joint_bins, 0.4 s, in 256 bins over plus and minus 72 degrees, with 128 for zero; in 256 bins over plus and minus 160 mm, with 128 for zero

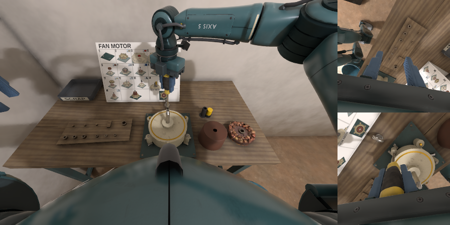R joints 106 9 -101 78 -73 85 -80, 486 7 196, 0 0 -100, -55 -83 0, 29. L joints 132 85 -101 119 -71 115 -33, 311 389 296, 0 0 -100, 94 34 0, 44. Torso joints 388. Base. Head 0 50. Camera 107 0 492, 64 0 -77, 0 -100 0

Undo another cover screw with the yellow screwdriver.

133 126 120 127 135 123 213 1 128 128 128 128 128 128 128 103 128 128 128 128 128 128
